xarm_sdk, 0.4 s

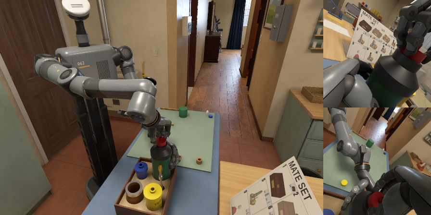R 680 -24 233, 0 -1 -100, -26 97 0, 33, tips 17 26 123, 26 73 124, 6 78 124, -13 40 59. L 682 -16 115, 32 -88 -34, -94 -34 1, 71, tips 17 -5 124, 28 -93 125, 6 -93 124, -14 -43 56. Base. Camera 1106 -380 663, -66 59 -46, 68 73 -4
right.set_servo_cartesian([679.6, -24.5, 233.3, -179.8, -0.3, -165.2])
right.set_gripper_position(290)
right.move_thumb(17.0, 26.0, 123.1)
right.move_index(25.9, 72.8, 124.2)
right.move_middle(5.6, 77.7, 124.3)
right.move_ring(-13.3, 40.2, 59.2)
left.set_servo_cartesian([682.4, -16.1, 114.9, 178.7, -70.0, -68.7])
left.set_gripper_position(632)
left.move_thumb(16.5, -4.9, 124.2)
left.move_index(27.8, -92.8, 125.0)
left.move_middle(5.6, -92.9, 124.1)
left.move_ring(-13.5, -42.6, 56.2)
base.move(0.0, 0.0, 0.0)

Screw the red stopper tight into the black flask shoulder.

right.set_servo_cartesian([683.6, -26.0, 232.9, -179.9, 0.2, -183.7])
right.set_gripper_position(145)
right.move_thumb(21.2, 62.7, 108.1)
right.move_index(24.9, 56.6, 120.3)
right.move_middle(5.6, 55.8, 117.3)
right.move_ring(-13.2, 41.2, 57.9)
left.set_servo_cartesian([682.3, -17.5, 113.2, 178.9, -69.9, -69.0])
left.set_gripper_position(487)
left.move_thumb(17.7, -44.8, 117.2)
left.move_index(28.8, -71.1, 124.7)
left.move_middle(4.6, -71.0, 121.0)
left.move_ring(-13.5, -42.6, 57.2)
base.move(-0.1, 0.0, 0.0)
